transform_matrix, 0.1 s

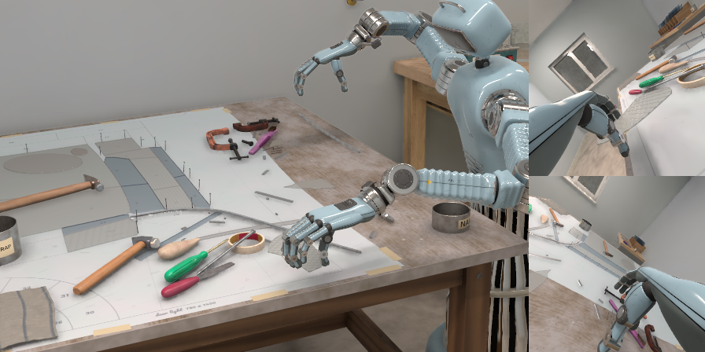R 500 -269 212, 0 0 -100, 100 0 0, 108, tips 16 23 126, 25 155 127, 7 155 127, -11 156 122, -28 156 103. L 666 533 57, 23 6 -97, -94 -26 -23, 59, tips 16 -54 128, 24 -131 127, 7 -128 128, -11 -127 122, -27 -127 106. Camera 864 1935 762, -8 -94 -34, -99 10 -5
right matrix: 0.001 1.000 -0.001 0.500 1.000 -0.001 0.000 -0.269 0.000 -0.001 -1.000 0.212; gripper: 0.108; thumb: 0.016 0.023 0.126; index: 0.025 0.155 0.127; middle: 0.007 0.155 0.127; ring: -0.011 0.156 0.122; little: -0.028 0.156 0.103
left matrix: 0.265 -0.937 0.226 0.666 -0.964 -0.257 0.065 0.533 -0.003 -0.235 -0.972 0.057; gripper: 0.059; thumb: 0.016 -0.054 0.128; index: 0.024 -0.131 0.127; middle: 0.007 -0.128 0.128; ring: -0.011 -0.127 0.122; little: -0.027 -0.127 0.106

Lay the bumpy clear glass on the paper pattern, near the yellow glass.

right matrix: 0.001 1.000 -0.001 0.500 1.000 -0.001 0.001 -0.269 0.001 -0.001 -1.000 0.212
left matrix: 0.265 -0.937 0.226 0.667 -0.964 -0.257 0.064 0.524 -0.002 -0.235 -0.972 0.064; gripper: 0.044; thumb: 0.016 -0.064 0.128; index: 0.024 -0.120 0.127; middle: 0.007 -0.124 0.127; ring: -0.011 -0.125 0.122; little: -0.027 -0.126 0.106
